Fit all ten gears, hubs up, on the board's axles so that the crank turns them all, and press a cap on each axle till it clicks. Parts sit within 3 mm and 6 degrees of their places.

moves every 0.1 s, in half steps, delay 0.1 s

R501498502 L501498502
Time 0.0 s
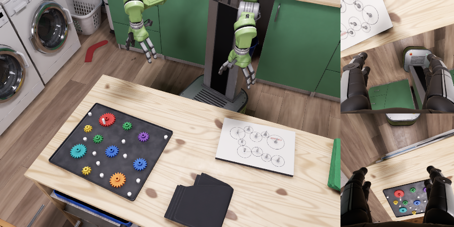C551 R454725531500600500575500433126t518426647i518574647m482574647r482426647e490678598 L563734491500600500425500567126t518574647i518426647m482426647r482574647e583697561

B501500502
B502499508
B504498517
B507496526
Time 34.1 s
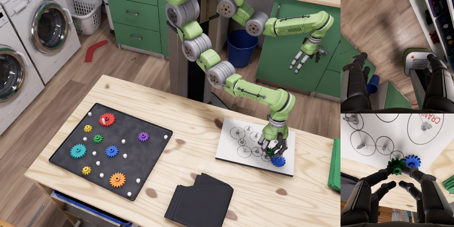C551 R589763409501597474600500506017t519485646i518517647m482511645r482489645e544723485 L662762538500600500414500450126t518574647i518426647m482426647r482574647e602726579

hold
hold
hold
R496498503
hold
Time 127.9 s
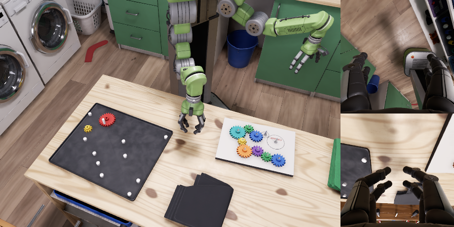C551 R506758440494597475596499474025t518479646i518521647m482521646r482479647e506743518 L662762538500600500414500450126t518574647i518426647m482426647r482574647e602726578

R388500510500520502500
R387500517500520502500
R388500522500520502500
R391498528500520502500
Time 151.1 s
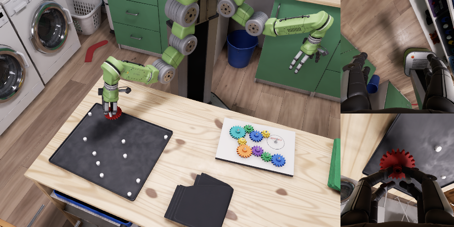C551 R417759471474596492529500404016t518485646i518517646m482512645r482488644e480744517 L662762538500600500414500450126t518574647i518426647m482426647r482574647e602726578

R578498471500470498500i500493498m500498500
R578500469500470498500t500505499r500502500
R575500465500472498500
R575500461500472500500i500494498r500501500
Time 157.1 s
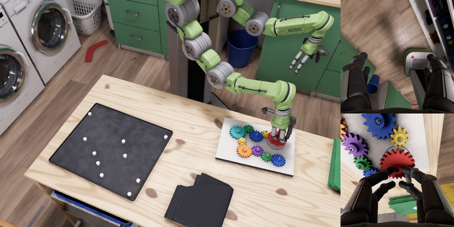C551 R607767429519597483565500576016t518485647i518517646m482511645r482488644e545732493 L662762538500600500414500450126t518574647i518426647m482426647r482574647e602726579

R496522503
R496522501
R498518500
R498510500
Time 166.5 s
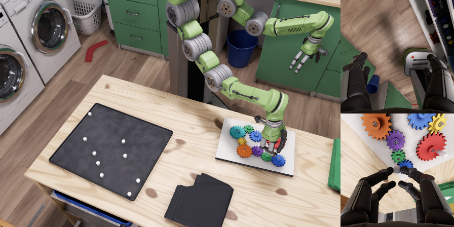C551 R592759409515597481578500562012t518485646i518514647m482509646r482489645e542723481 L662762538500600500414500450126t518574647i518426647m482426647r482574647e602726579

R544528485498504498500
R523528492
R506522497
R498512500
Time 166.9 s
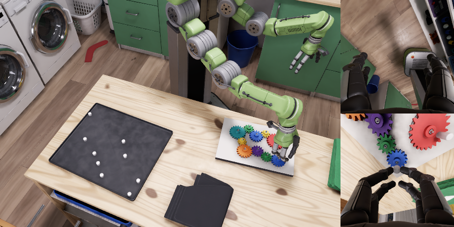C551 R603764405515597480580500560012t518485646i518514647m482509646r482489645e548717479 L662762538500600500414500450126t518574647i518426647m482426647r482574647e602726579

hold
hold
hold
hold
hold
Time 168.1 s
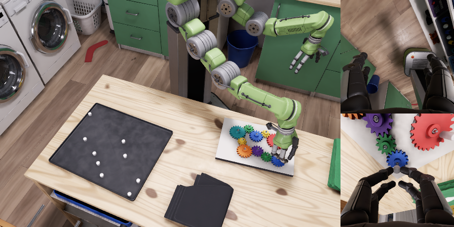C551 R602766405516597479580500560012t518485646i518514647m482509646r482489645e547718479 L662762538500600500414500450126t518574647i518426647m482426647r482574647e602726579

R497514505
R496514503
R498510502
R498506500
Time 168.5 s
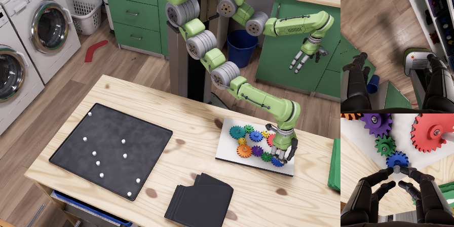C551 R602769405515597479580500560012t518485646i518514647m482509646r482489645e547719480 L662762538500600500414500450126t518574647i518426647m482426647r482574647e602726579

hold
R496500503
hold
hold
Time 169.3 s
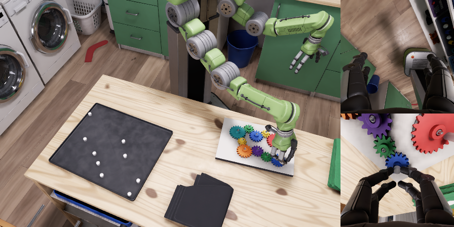C551 R602770405515597479580500560011t518487646i518514646m482507644r482491644e547719480 L662762538500600500414500450126t518574647i518426647m482426647r482574647e602726579

R498518500t500515493i500476489m500485492r500515492
R498522500t500517492i500472486m500481489r500519490
R498518500t501520489i500469483m500477486r500523486
R496518501t501524487i500466480m500474483r500526483
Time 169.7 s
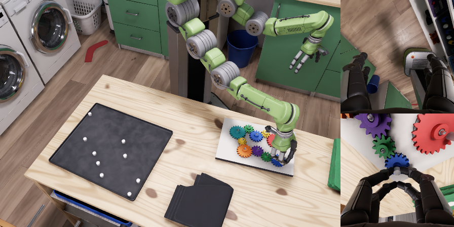C551 R603771405516597479580500560009t518488646i518512645m482505643r482494643e547719479 L662762538500600500414500450126t518574647i518426647m482426647r482574647e602726579

Rt500526485i500463477m500470479r500530480
Rt500529483i500460474m500468476r500533477
hold
R496520501r500532477
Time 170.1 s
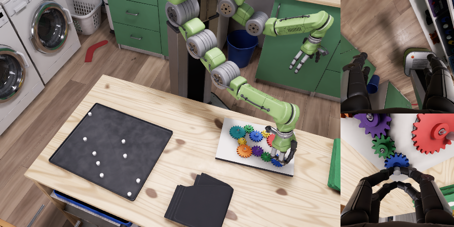C551 R603772405516597479580500560008t518488645i518512645m482504643r482495643e547719479 L662762538500600500414500450126t518574647i518426647m482426647r482574647e602726578

R496522501
R494524501
R494526501
hold
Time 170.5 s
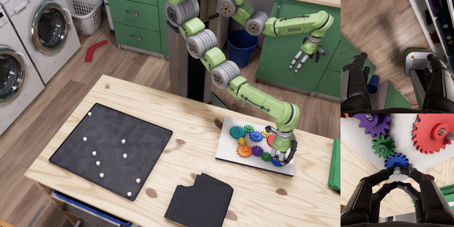C551 R603772405516597479580500560008t518488645i518512645m482504643r482495643e547719479 L662762538500600500414500450126t518574647i518426647m482426647r482574647e602726578

hold
R494512501t500525486i500464478m500472481r500528482
R494500501t500518491i500473487m500480488r500520489
R496498501t500506498i500490497m500492497r500507497
Rt500499500i500499500m500501500r500500499
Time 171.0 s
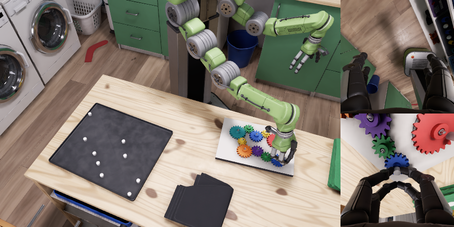C551 R603771405515597480580500560008t518488645i518512645m482504643r482494643e547719479 L662762538500600500414500450126t518574647i518426647m482426647r482574647e602726578

R496500503i500500499r500499500
Rt500498500i500500499m500501500
Rt500498500i500501499m500501500r500499500
Rt500497500i500502500m500502500r500498500
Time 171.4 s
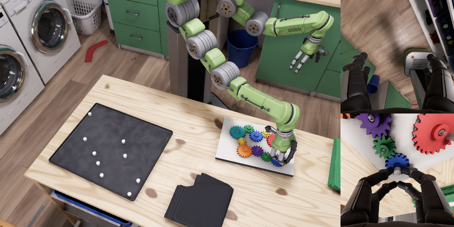C551 R602771405515597480580500560013t518486646i518515646m482507644r482492644e547719479 L662762538500600500414500450126t518574647i518426647m482426647r482574647e602726579

Rt500498500i500502500
Rt500500499
Rt500501500m500504500r500496500
R498496502t500499501m500508502r500494502
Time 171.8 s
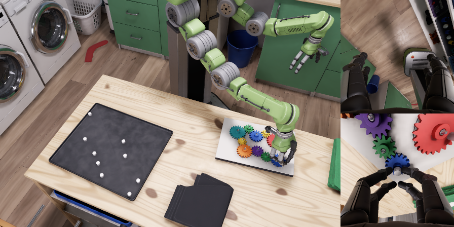C551 R602772405515597479580500560017t518484645i518517645m482508644r482491644e547720480 L662762538500600500414500450126t518574647i518426647m482426647r482574647e602726579

R498490502t500498501i500501501m500508502r500493502
R498482500m500506502r500495502
R498480500r500497501
R496480501t500502500i500498500m500499501r500501501
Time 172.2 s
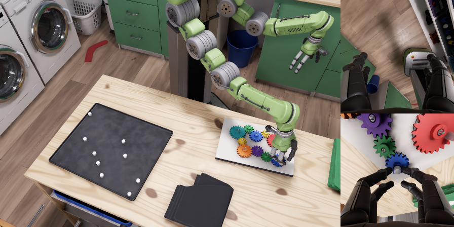C551 R602770405516597479580500560020t518482646i518518646m482516646r482484646e547719480 L662762538500600500414500450126t518574647i518426647m482426647r482574647e602726579

R496482503t500501500m500498500r500501500
R498484502t500506498i500491497m500491497r500508497
R498490502t500503500i500496500m500496500r500504500
Rt500503501i500497501m500497501
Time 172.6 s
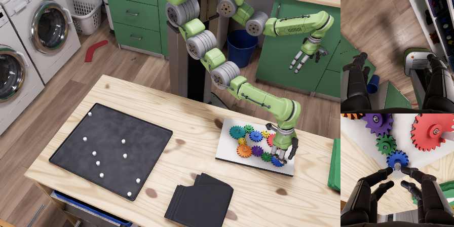C551 R602767405516597479580500560014t518485646i518515646m482514646r482486645e547718479 L662762538500600500414500450126t518574647i518426647m482426647r482574647e602726579

R498500500t500502502i500499502m500498502r500501502
R498506500t500504501i500497501m500496501r500503501
R498514502t500505500i500495500m500495500r500504500
R498520502t500506500i500494500m500494500r500505500
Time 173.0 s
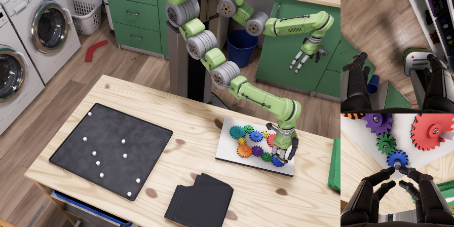C551 R602767405515597479580500560006t518489647i518511647m482510647r482489647e547718479 L662762538500600500414500450126t518574647i518426647m482426647r482574647e602726579

R496522503t500501500i500499500r500505500
R496530503t500504498i500495498m500496498r500504498
R496532501t500507496i500490496m500491495r500508496
hold
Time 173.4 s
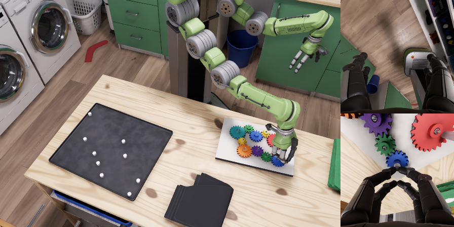C551 R603768405516596479580500560003t518491647i518510646m482506647r482493647e547718479 L662762539500600500414500450126t518574647i518426647m482426647r482574647e602726579

hold
hold
R494508503t500505499i500493498m500495498r500505498
R494488503t500502499i500497499m500498499r500502499
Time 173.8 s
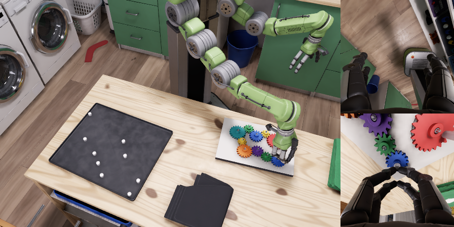C551 R603768405516597479580500560002t518491646i518510646m482505646r482493646e547718479 L662762538500600500414500450126t518574647i518426647m482426647r482574647e602726578

R494474501t500499500i500500499m500501500r500499500
R488462500498504500500t500498500i500501500m500501500r500499500
R467458499498514500500t500494501i500505501m500506500r500495500
R443464497500524500500t500490500i500511501m500512500r500490500
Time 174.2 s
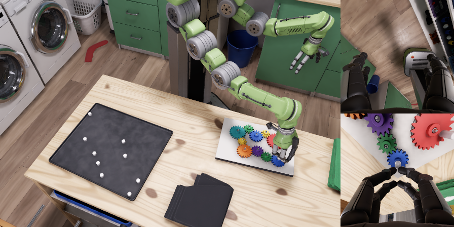C551 R602764404515597479581500559003t518491646i518510646m482506647r482492646e547718479 L662762538500600500414500450126t518574647i518426647m482426647r482574647e602726578

R424476492500532500500t500492500i500508500
R415488490500536500500m500508500
R413496488502538500500r500497500
R411498488502540500500t500499500
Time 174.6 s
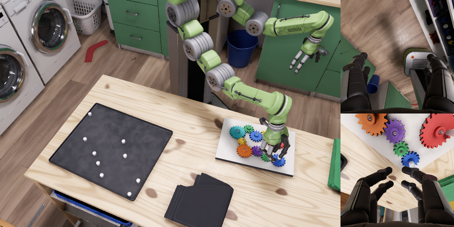C551 R588759403511596476591500541021t518482646i518518646m482517647r482482646e541722480 L662762538500600500414500450126t518574647i518426647m482426647r482574647e602726579

R411498490500540502500
R409500491500540502500
R411498490500538502500
R411500490500538502500
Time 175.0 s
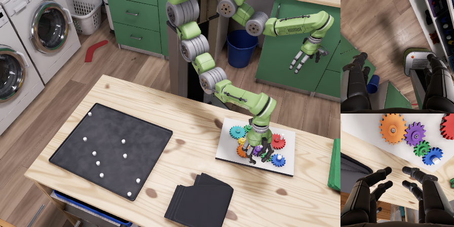C551 R570758401504597474599500515022t518481646i518519646m482519647r482481646e534727480 L662762538500600500414500450126t518574647i518426647m482426647r482574647e602726579

R411498490500538502500
R412500492500540500500
R412500492500540500500
R412498492500538502500
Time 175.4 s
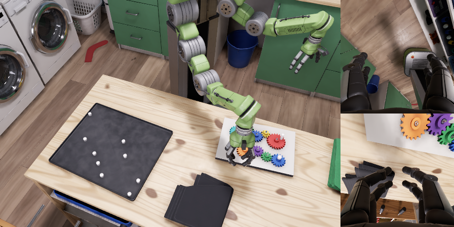C551 R551758399497597474599500487022t518481646i518519646m482519647r482481646e527729480 L662762538500600500414500450126t518574647i518426647m482426647r482574647e602726579

R414498494502538502500
R414498494500538500500
R414498494500538500500
R412498494500538502500
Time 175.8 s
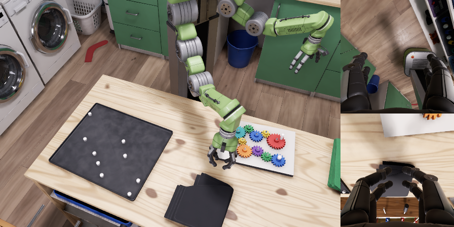C551 R533758397490597476592500461022t518481646i518519646m482519647r482481646e520730479 L662762538500600500414500450126t518574647i518426647m482426647r482574647e602726579

R412498494500540502500
R414498494500540500500
R414498494500538500500
R414498494500538502500
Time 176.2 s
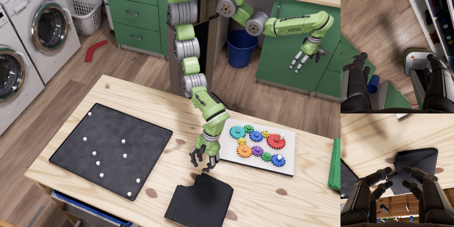C551 R515758395484597480577500437022t518481646i518519646m482519647r482481646e514730477 L662762538500600500414500450126t518574647i518426647m482426647r482574647e602726579

R414500496500538502500
R416498496500538500500
R416498498500538500500
R416496496498538502500
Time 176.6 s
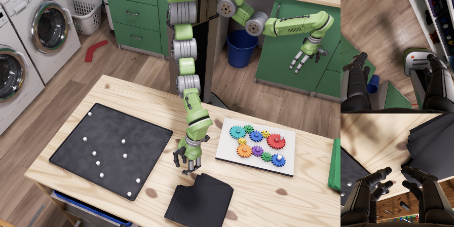C551 R497759394479597486557500418022t518481646i518519646m482519647r482481646e507728474 L662762538500600500414500450126t518574647i518426647m482426647r482574647e602726579

R415498498498538502500
R416498496500538500500
R416498498500538500500
R416498498500538500500
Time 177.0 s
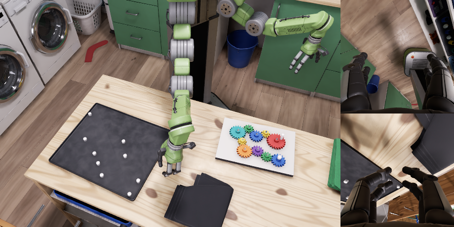C551 R480759393476597492533500406022t518481646i518519646m482519647r482481646e499724470 L662762538500600500414500450126t518574647i518426647m482426647r482574647e602726579

R416502498498538502500
R418508497498538502500
R423522499498536500500
R431534497498532500500
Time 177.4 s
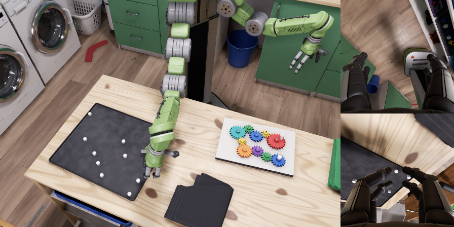C551 R462760392474597499506501400022t518481646i518519646m482519647r482481646e491718466 L662762538500600500414500450126t518574647i518426647m482426647r482574647e602726579

R449546498498524500500
R469548499498516500500
R486538502
R496522503
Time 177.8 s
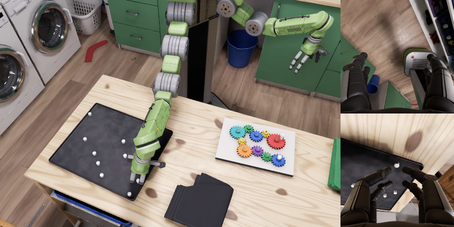C551 R451769391475597504487501401022t518481646i518519646m482519647r482481646e485713464 L662762538500600500414500450126t518574647i518426647m482426647r482574647e602726578

R501510504
hold
hold
hold
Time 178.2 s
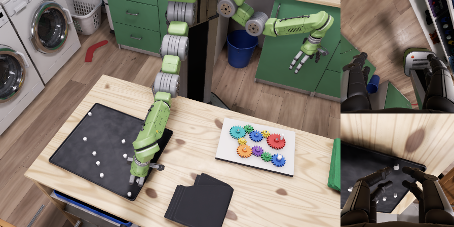C551 R450772391475597504486500401022t518481646i518519646m482519647r482481646e485714464 L662762538500600500414500450126t518574647i518426647m482426647r482574647e602726578

hold
hold
hold
R505496503
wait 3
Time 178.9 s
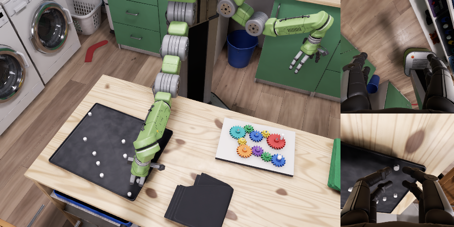C551 R451772391475597503487500401022t518481646i518519646m482519647r482481646e485714464 L662762538500600500414500450126t518574647i518426647m482426647r482574647e602726578

R487512508
R476526512
R477532510
R488526504t500502500i500498500m500497500r500502500
R497522505t500504500i500496500m500495500r500505500
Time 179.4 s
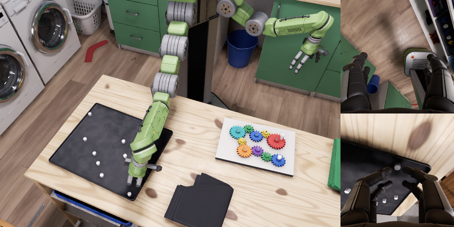C551 R447776393475597504486500401022t518481646i518519646m482519647r482481646e484715465 L662762538500600500414500450126t518574647i518426647m482426647r482574647e602726578

R501516504t500504500m500495500
Rt500504500i500496500m500496500r500504500
R500500502i500497499m500497499r500503499
R501500504t500502499i500497499m500497499r500503499
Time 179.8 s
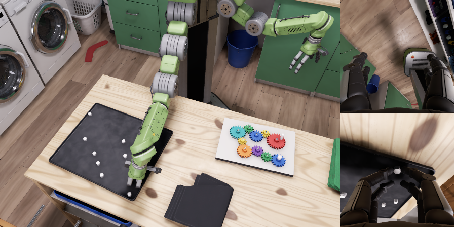C551 R447780393475597504486500401014t518485646i518515646m482514647r482486646e483715465 L662762538500600500414500450126t518574647i518426647m482426647r482574647e602726578

Rt500502499i500497499m500497499r500503499
hold
R500498502
R501494504
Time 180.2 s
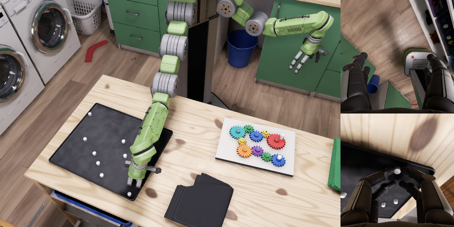C551 R447780393475597503487500401013t518486646i518514646m482511646r482489646e483715465 L662762538500600500414500450126t518574647i518426647m482426647r482574647e602726578

R501490504
R500484502
R500474502
R503460504
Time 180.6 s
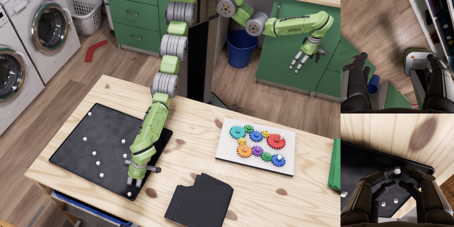C551 R447779393475597503487500401012t518486646i518514646m482511646r482489645e483715465 L662762538500600500414500450126t518574647i518426647m482426647r482574647e602726578

R507444505500498500500
R515430506500494500500
R532428507500488500500
R550436510502482500500
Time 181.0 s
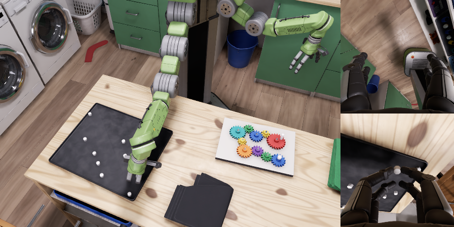C551 R448769393474597502488500401012t518486646i518514646m482511645r482489645e484716466 L662762538500600500414500450126t518574647i518426647m482426647r482574647e602726578

R567452513502476502500
R576468516502472502500
R582482517502468500500
R584492517502468500500
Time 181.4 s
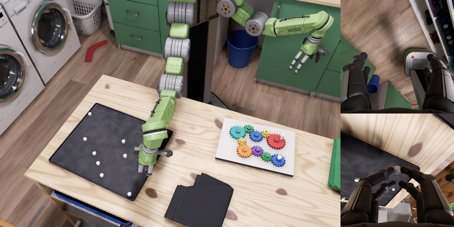C551 R460759395474596498504500400012t518486646i518514646m482511645r482489645e490721468 L662762538500600500414500450126t518574647i518426647m482426647r482574647e602726578

R586498518502468500500
R586498518502468500500
R584498517502468500500
R584498517500468500500
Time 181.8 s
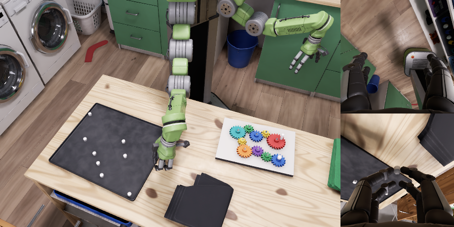C551 R477758398475596493527500404012t518486646i518514646m482511645r482489645e499727473 L662762538500600500414500450126t518574647i518426647m482426647r482574647e602726578

R584500517500468498500
R582500517502468498500
R582498517502468500500
R582498517500468500500
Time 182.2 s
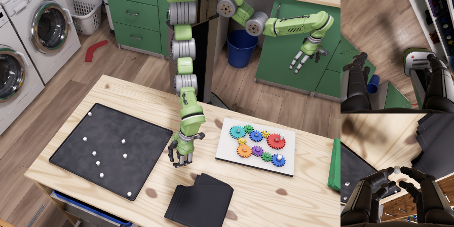C551 R495758401477597487549500413012t518486646i518514646m482511645r482489645e506731478 L662762538500600500414500450126t518574647i518426647m482426647r482574647e602726578

R584498517500468500500
R582500517500470500500
R582500519502470500500
R582498517502468498500
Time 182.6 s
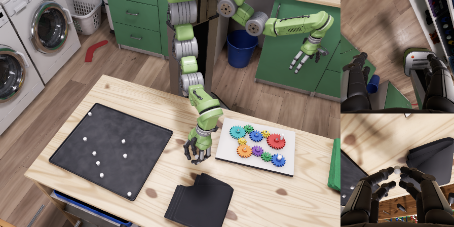C551 R512758404480596482567500426012t518486646i518514646m482511645r482489645e513733482 L662762538500600500414500450126t518574647i518426647m482426647r482574647e602726579

R582498517500468498500
R582498517500468500500
R582498519500470500500
R582498519500470498500
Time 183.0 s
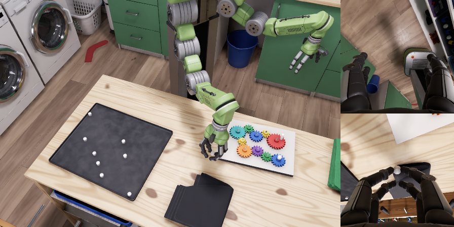C551 R529758407485597479582501443012t518486646i518514646m482511645r482489645e519734485 L662762538500600500414500450126t518574647i518426647m482426647r482574647e602726579

R580498517500468498500
R580498517500468500500
R580498517500470500500
R582500519500470498500
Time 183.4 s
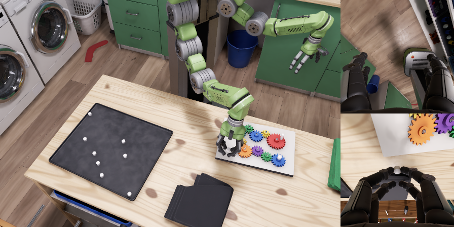C551 R546758410490597476593501462012t518486646i518514646m482511645r482489645e526734487 L662762538500600500414500450126t518574647i518426647m482426647r482574647e602726579

R582500519500468498500
R580500519500468498500
R580504519500470500500
R578510518500470500500
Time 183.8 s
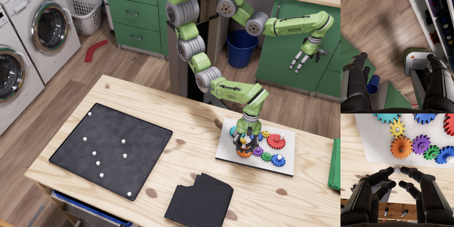C551 R563758413495597474599500484012t518486646i518514646m482511645r482489645e532733489 L662762538500600500414500450126t518574647i518426647m482426647r482574647e602726579

R570518517500472498500
R555528515500478498500
R536528510500486498500
R519524505500492498500
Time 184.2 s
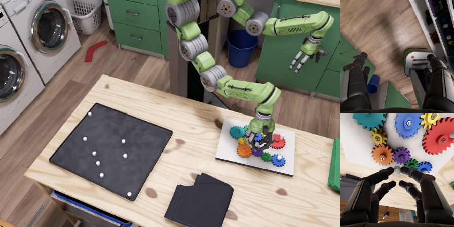C551 R578762416500597474600501503012t518486646i518514646m482511645r482489645e537733490 L662762538500600500414500450126t518574647i518426647m482426647r482574647e602726579

R505514503
R498506502
hold
hold
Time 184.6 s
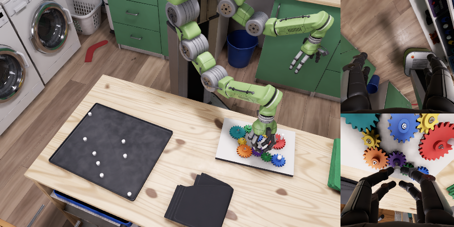C551 R581766417502597474600500506012t518486646i518514646m482511645r482489645e538734491 L662762538500600500414500450126t518574647i518426647m482426647r482574647e602726579

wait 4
R496500501
hold
R496500501
hold
hold
R498504502
